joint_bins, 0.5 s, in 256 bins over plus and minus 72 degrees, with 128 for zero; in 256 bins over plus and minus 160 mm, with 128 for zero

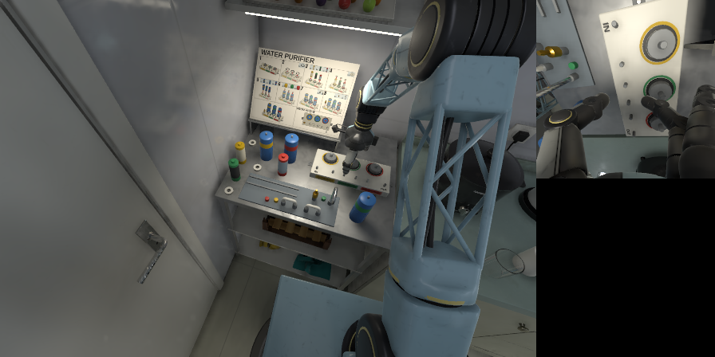R joints -9 41 -4 100 2 46 20, 707 64 912, -12 -2 -99, 95 -28 -11, 54, tips 0 -40 176, 30 117 163, 0 37 178, -30 118 163. Torso joints 532. Base. Camera 11 222 1674, 57 15 -81, 26 -97 0

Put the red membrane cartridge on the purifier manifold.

104 123 119 134 138 123 177 90 128 128 128 128 131 126 128 128 128 128 131 126 128 128 128 128
